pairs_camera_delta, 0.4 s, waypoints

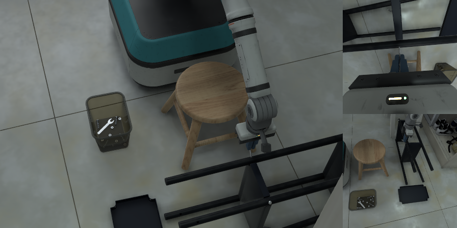R 246 97 1772, -3 51 86, -96 22 -16, 3. Camera 1840, 1 -57 -82

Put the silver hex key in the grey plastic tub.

position x=-9 y=-43 z=-8 rotation rx=+1.2 ry=+4.7 rz=-2.0 grip=-3
